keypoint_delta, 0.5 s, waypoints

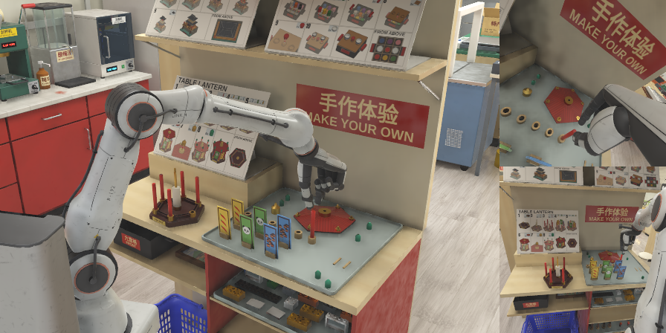R 184 686 1355, -1 100 0, 69 1 73, 6, tips 21 46 177, 22 86 178, 9 62 105, -14 57 94, -30 55 85. Base. Camera 831, 0 39 92, 100 0 0

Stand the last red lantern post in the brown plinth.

R499535499496500497502500503t500501500i500501500m500500500r500500500l500501499 B500500500
